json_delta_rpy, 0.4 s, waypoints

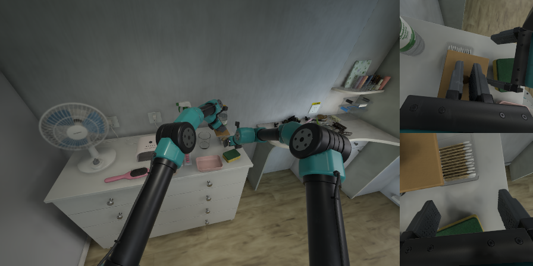R 823 -75 62, 56 22 -80, 35 -94 -1, 94. L 872 -4 135, 28 -61 -74, -91 -41 0, 13. Camera 56 14 715, 78 12 -61, 16 -99 0

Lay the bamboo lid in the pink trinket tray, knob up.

{"right": {"position": {"x": -50.1, "y": -77.8, "z": 28.6}, "rotation": {"roll": 0.2, "pitch": 3.6, "yaw": -3.8}}, "left": {"position": {"x": -58.4, "y": -9.3, "z": 11.4}, "rotation": {"roll": 0.4, "pitch": 0.1, "yaw": -0.6}, "grip": 0.00}}
